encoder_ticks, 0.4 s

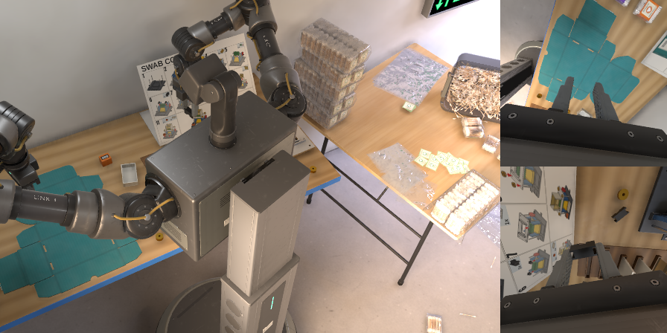R joints 107 35 -117 118 -69 5 78, 465 -251 168, 0 0 -100, -100 -3 0, 39. L joints 139 53 -126 127 -78 25 66, 410 370 312, 0 0 -100, 100 -3 0, 32. Torso joints 744. Base. Camera -610 661 1557, 42 -49 -77, -72 -70 5
3271,2450,718,3392,1262,2100,2940,39,3624,2651,613,3490,1164,2329,2794,32,744,0,0,2048

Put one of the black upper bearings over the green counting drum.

3264,2432,726,3410,1265,2093,2975,0,3624,2651,613,3491,1165,2328,2794,32,745,0,0,2048
